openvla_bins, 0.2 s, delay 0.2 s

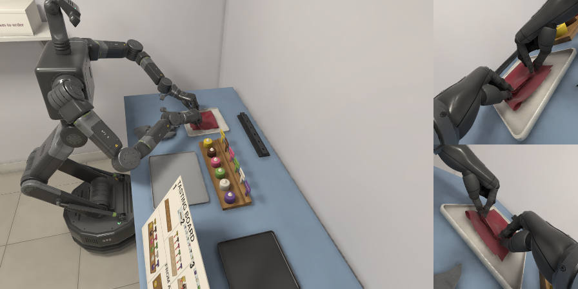R -109 -119 1527, 28 45 85, 66 -73 17, 0, tips 14 41 125, 25 49 125, 7 51 127, -10 43 56, -22 42 51. L -127 -187 1601, 40 77 49, -87 16 46, 0, tips 18 -46 125, 27 -53 127, 6 -50 127, -10 -43 56, -22 -42 51. Base. Camera 1770, 7 -75 -66

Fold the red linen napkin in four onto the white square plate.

128 127 127 128 128 128 26 126 104 136 131 143 131 129 144 132 128 126 132 128 127 132 128 127 127 128 128 128 24 126 154 135 130 112 132 129 111 133 128 130 132 128 129 130 128 128 128
